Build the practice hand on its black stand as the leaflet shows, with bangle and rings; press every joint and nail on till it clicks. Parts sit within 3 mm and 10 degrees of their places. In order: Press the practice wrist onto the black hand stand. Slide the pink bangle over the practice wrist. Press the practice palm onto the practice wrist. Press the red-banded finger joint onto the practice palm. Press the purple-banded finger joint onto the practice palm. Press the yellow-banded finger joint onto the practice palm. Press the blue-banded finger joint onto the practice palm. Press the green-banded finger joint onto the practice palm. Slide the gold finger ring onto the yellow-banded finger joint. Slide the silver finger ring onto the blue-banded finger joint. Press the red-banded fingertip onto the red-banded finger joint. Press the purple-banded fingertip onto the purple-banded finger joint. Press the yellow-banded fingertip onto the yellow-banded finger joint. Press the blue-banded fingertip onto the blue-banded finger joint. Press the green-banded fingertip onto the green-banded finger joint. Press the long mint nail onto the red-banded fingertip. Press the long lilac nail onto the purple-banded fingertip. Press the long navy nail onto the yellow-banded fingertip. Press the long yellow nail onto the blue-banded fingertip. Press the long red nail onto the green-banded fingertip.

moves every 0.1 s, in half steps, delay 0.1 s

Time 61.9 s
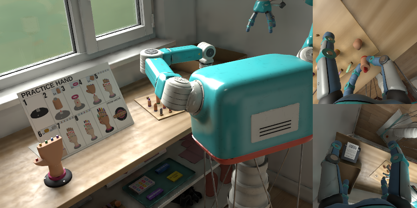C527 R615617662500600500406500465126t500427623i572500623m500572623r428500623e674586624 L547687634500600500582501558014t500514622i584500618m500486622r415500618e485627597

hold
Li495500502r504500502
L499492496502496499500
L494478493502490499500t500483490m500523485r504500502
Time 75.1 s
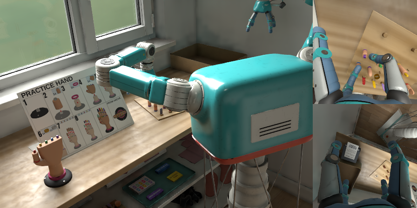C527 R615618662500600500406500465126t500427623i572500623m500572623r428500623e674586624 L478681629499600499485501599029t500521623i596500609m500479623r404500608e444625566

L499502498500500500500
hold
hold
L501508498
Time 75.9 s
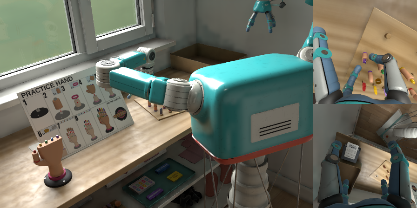C527 R615617662500600500406500465126t500427623i572500623m500572623r428500623e674586624 L478687629499600499485501599029t500521623i596500609m500479623r404500608e444627566

L500518500
L502512499
L501506498
L499502498
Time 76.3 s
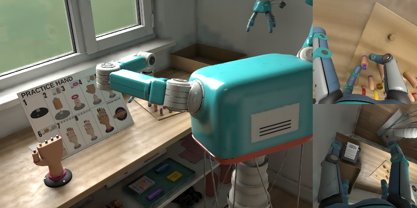C527 R615618662500600500406500465126t500427623i572500623m500572623r428500623e674586624 L478692629500600499485501599029t500521623i596500609m500479623r404500608e444629566

hold
hold
hold
Lt500495500m500504500
hold
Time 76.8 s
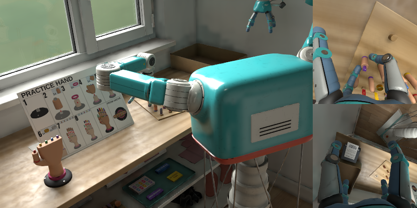C527 R615618662500600500406500465126t500427623i572500623m500572623r428500623e674586624 L478693629500600499485501599029t500521623i596500609m500479623r404500608e444629566

Lt500495500m500504500
Lt500495500m500505500
Lt500496500
Lm500505500
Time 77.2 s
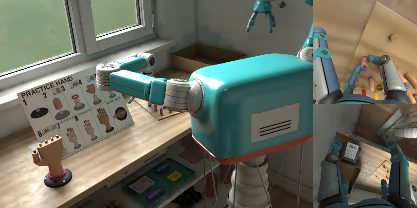C527 R615617662500600500406500465126t500427623i572500623m500572623r428500623e674586624 L478692629500600499485501599019t500516623i596500609m500483623r404500608e444629566

Lt500492496i499500501m500511495r501500501
Lt500485491i495500504m500521487r503500503
L501490498t500484491m500521487r505500504
L501478498t500486492i495500504m500518489r505500504
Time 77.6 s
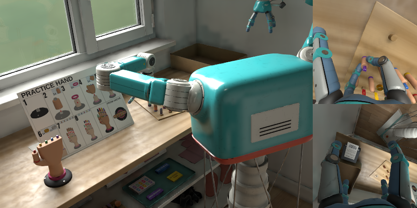C527 R615618662500600500406500465126t500427623i572500623m500572623r428500623e674586624 L478692629500600499485501599011t500512622i595500609m500487622r405500609e444629566

L502468499t500485491i495500504m500520487r505500504
L502468499i495500504m500521487r505500504
L499478498i494500504r506500504
L499488498i494500504r506500504
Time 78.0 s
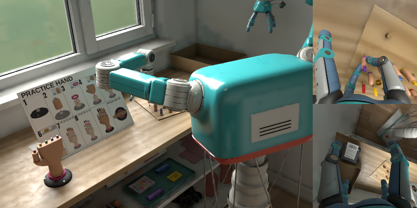C527 R615617662500600500406500465126t500427623i572500623m500572623r428500623e674586624 L478687629500600499485500599010t500511622i589500614m500488622r410500614e444627566

Li494500504r506500504
Li494500503m500520487r506500503
Li494500503r506500503
L499490498m500520488r506500503
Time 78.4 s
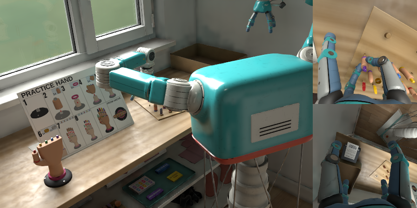C527 R615618662500600500406500465126t500427623i572500623m500572623r428500623e674586624 L478686629500600499485500599010t500511622i582500619m500488622r417500618e444627566

L499476498i495500502r505500503
L501450496500498500500
L500424492
L496408487500496500500
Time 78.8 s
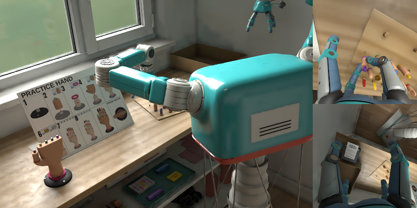C527 R615618662500600500406500465126t500427623i572500623m500572623r428500623e674586624 L478681629500600499485501599010t500511622i576500621m500488622r423500621e444624565

L492398479500496500500
L489398468500496500500
L483404457500496500500
L477414442500496500500
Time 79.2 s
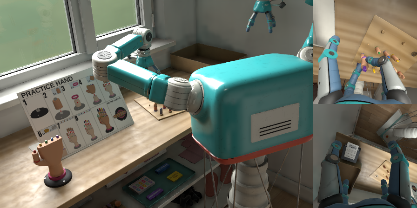C527 R615618662500600500406500465126t500427623i572500623m500572623r428500623e674586624 L476660625500600500482500598010t500511622i575500622m500488622r424500622e443615561

L469428428500494500500
L464448417498494501500
L461466409498496501500
L460480405500496500500
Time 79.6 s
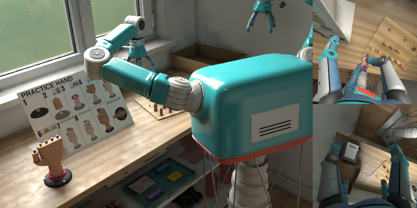C527 R615617662500600500406500465126t500427623i572500623m500572623r428500623e674586624 L470645610500600500478500597010t500511622i575500622m500488622r424500622e438608547

L458490404500494500500
L455494403498494501500
L453494403498494501500
L454494405500494500500
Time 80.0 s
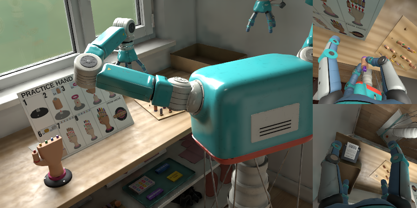C527 R615617662500600500406500465126t500427623i572500623m500572623r428500623e674586624 L460642589499600500474500597010t500511622i575500622m500488622r424500622e434606524

L452494406500494500500
L448494407500494500500
L447494409499494498500
L443494410498494501500e540500407
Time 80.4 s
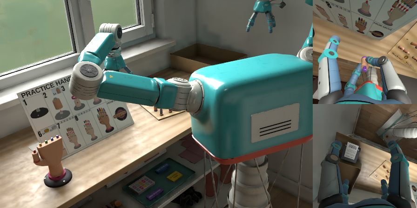C527 R615617662500600500406500465126t500427623i572500623m500572623r428500623e674586624 L449641568499600500469500595010t500511622i575500622m500488622r424500622e438605499

L441494411498496501500e541506418
L439494411500496500500
L438494414500494500500
L438494416500494500500
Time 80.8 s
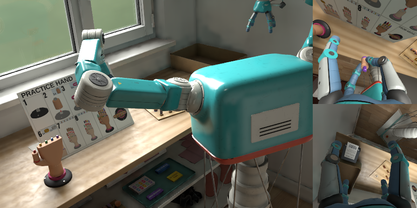C527 R615617662500600500406500465126t500427623i572500623m500572623r428500623e674586624 L436641549500600500466500594010t500511622i575500622m500488622r424500622e448605479

L434494415500494500500
L434494415498494501500e529508465
L435496417499496502500e522510475
L433500419501496502500e519506480
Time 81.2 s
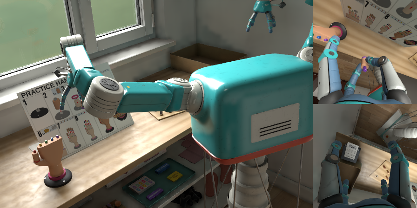C527 R615617662500600500406500465126t500427623i572500623m500572623r428500623e674586624 L422640530500600500461501592010t500511622i575500622m500488622r424500622e456605470

L436504423500496500500e515502485
L445510431498496501500e509504489
L451518439
L465526458501498502500
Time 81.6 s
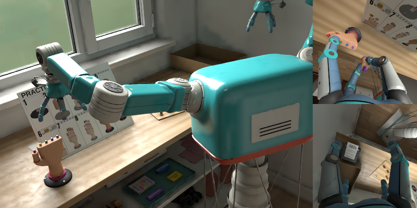C527 R615617662500600500406500465126t500427623i572500623m500572623r428500623e674586624 L408641513500600499459501591010t500511622i575500622m500488622r424500622e459607466

L481534478501498502500
L493532491
L499524496
L502514499
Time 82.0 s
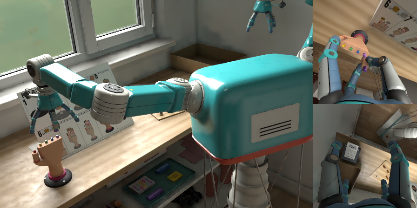C527 R615617662500600500406500465126t500427623i572500623m500572623r428500623e674586624 L403648507500600500458500591010t500511622i575500622m500488622r424500622e460607465

L500504500
hold
hold
hold
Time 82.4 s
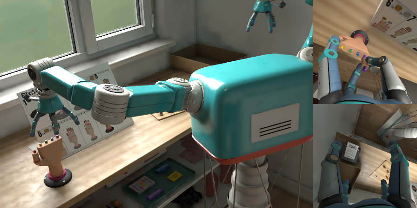C527 R615617662500600500406500465126t500427623i572500623m500572623r428500623e674586624 L403650507500600500458500591010t500511622i575500622m500488622r424500622e460608464

L502500499
L499504498502498499500
L499504498
L499504498
L500504500
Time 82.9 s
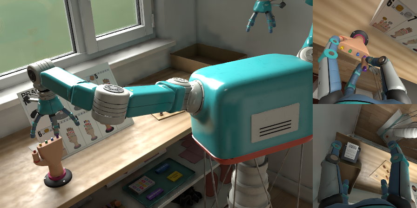C527 R615617662500600500406500465126t500427623i572500623m500572623r428500623e674586624 L403651507500600500457500590010t500511622i575500622m500488622r424500622e461608464

L502504499
L502506499
L499506498
hold
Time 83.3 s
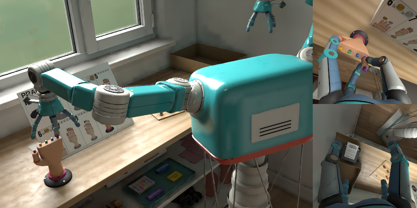C527 R615617662500600500406500465126t500427623i572500623m500572623r428500623e674586624 L403653507500600500457500590010t500511622i575500622m500488622r424500622e461608464

L500502500
hold
hold
L499506498
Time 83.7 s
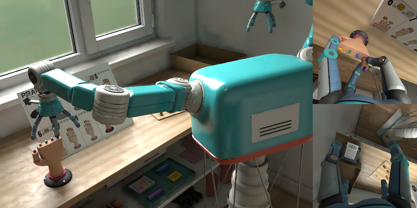C527 R615617662500600500406500465126t500427623i572500623m500572623r428500623e674586624 L403653507500600500457500590010t500511622i575500622m500488622r424500622e461608464

L499512498
L500514500
L500516500t500485491m500521487
L499518498500500500500t500484490m500522486
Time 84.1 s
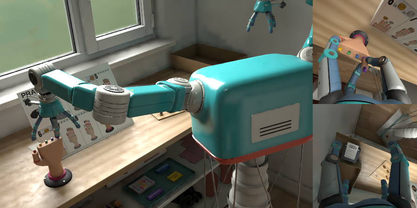C527 R615617662500600500406500465126t500427623i572500623m500572623r428500623e674586624 L403654507500600501457499590010t500511622i575500622m500488622r424500622e461608464

L499520498m500523485
L499514498t500483490m500524485
L499512498t500482488m500526483
L499504498t500480487m500528481e498508499
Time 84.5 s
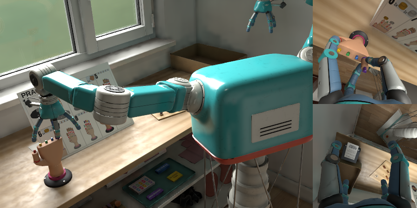C527 R615618662500600500406500465126t500427623i572500623m500572623r428500623e674586624 L403655507499600501457499590009t500511622i575500622m500488621r424500622e461608464

L499498498
L499498498
hold
Lt500481487m500527481
Lt500481488m500526482
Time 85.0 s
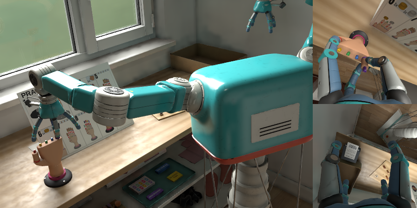C527 R615617662500600500406500465126t500427623i572500623m500572623r428500623e674586624 L403655507500600501457499590010t500511622i575500622m500488622r424500622e461609464

Lt500486492m500520488
Lt500495498m500507497
Lt500501500m500499500
Lt500502500m500498500
Lt500503500m500497500
Lt500504500m500496500
Lt500507500i509500495m500494500r490500494
Li514500492m500495501r486500491
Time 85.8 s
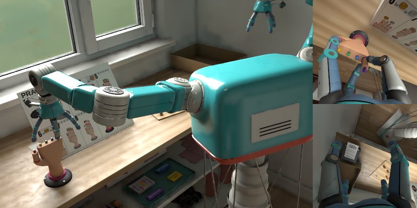C527 R615617662500600500406500465126t500427623i572500623m500572623r428500623e674586624 L403655507500600500457499590017t500515622i575500622m500484622r424500622e461609464

Lr485500490
Lt500502501i513500492r487500491
Li509500494
Li506500495r494500496
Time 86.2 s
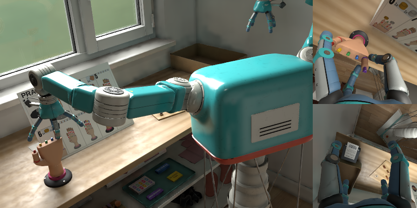C527 R615617662500600500406500465126t500427623i572500623m500572623r428500623e674586624 L403655507500600500457499590027t500520623i589500614m500480623r410500613e461609464

L500494500i503500497m500499500
L500484500
L500470500i503500497
L502460499i503500497
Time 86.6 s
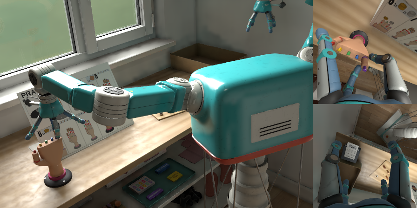C527 R615617662500600500406500465126t500427623i572500623m500572623r428500623e674586624 L403654507500600501457499590028t500521623i593500611m500479623r404500609e461609464

L505454503r499500499
L520456526500502500500
L537466550e492498509
L553482568500504500500e490502509
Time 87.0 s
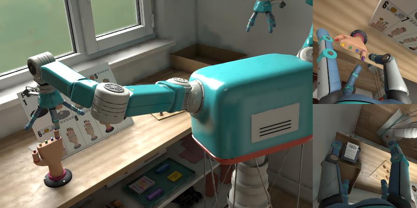C527 R615617662500600500406500465126t500427623i572500623m500572623r428500623e674586624 L405645510499600501457499590029t500521623i593500612m500479623r405500610e460607465

L562498578500504500500e487500512
L563508582500504500500e484498515
L563512582500504500500e477496523
L563514582499506498500e473496529
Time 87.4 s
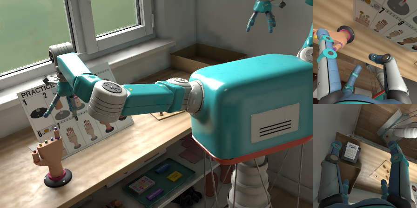C527 R615617662500600500406500465126t500427623i572500623m500572623r428500623e674586624 L417644526499600500460499592029t500521623i593500612m500479623r405500610e458607468

L563516582e468496534
L562516580502504499500e466496541
L562516580502506499500e462496550
L562516580500506500500e459498560
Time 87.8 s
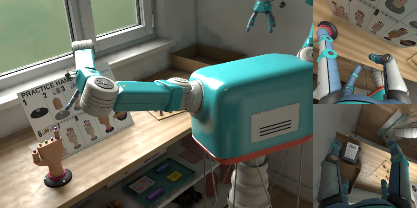C527 R615617662500600500406500465126t500427623i572500623m500572623r428500623e674586624 L431648544499600500463500593029t500521623i593500612m500479623r405500610e451606475

L561516582500506500500
L561516580500506500500
L563516582499506498500
L563516582
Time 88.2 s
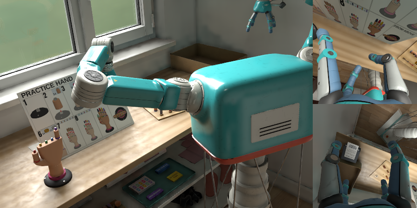C527 R615617662500600500406500465126t500427623i572500623m500572623r428500623e674586624 L445652562499600500468500595029t500521623i593500612m500479623r405500610e441605490

L563516582502504499500
L562514580502506499500
L562514580500506500500
L563516582500506500500e495506614
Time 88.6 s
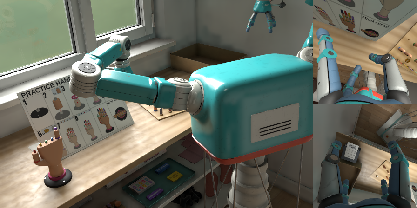C527 R615617662500600500406500465126t500427623i572500623m500572623r428500623e674586624 L459656580499600500471500596029t500521623i593500612m500479623r405500610e434607512

L563516582502506499500e504506609
L562514580502506499500
L562516580500506500500
L563516582500506500500
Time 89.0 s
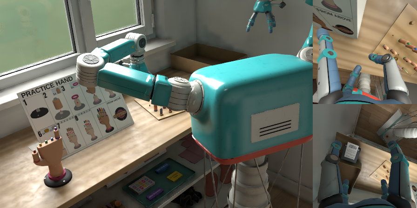C527 R615617662500600500406500465126t500427623i572500623m500572623r428500623e674586624 L473660598500600499476500597029t500521623i593500612m500479623r405500610e435609537

L563516582
L562516580502504499500
L562516578502506499500
L562516580501506502500
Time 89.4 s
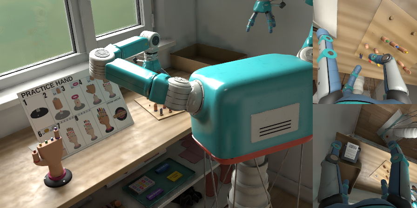C527 R615617662500600500406500465126t500427623i572500623m500572623r428500623e674586624 L486664617500600499479501598029t500521623i593500612m500479623r405500610e442613560

L562518580501506502500
L559520575502504499500
L555524569502504499500
L549526561
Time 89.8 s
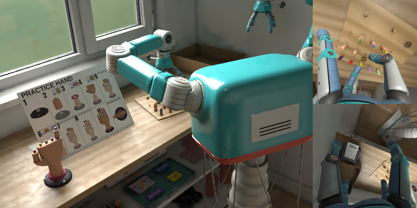C527 R615618662500600500406500465126t500427623i572500623m500572623r428500623e674586624 L500669634499600499483501599029t500521623i593500612m500479623r405500610e456616578

L542530551502502499500
L526532534502502499500
L516532518
L508524506
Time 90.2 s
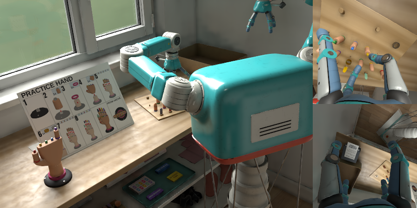C527 R615618662500600500406500465126t500427623i572500623m500572623r428500623e674586624 L509676646499600499485501599029t500521623i593500612m500479623r405500610e467621587

L502516501
L499506498
L499500498
hold
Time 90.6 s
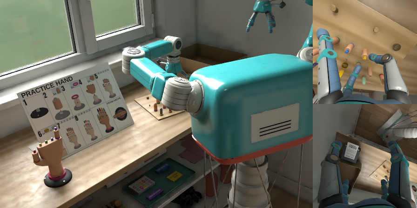C527 R615617662500600500406500465126t500427623i572500623m500572623r428500623e674586624 L510681647499600500485500599029t500521623i593500612m500479623r405500610e468623588

hold
L501510498
L501524498
L500534500
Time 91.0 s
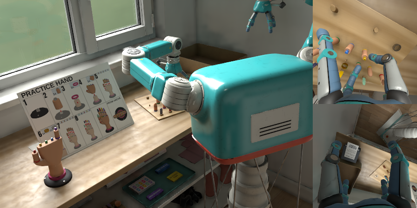C527 R615617662500600500406500465126t500427623i572500623m500572623r428500623e674586624 L509682647499600500485500599029t500521623i593500612m500479623r405500610e468624588

L500536500
L499532498
L499524498
L499516498
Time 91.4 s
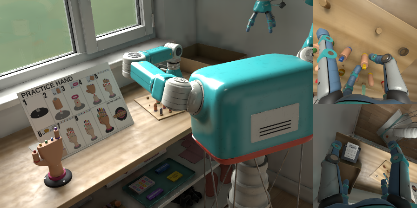C527 R615618662500600500406500465126t500427623i572500623m500572623r428500623e674586624 L509690647499600500485500599029t500521623i593500612m500479623r405500610e468628589

L500510500
hold
L501498498
hold
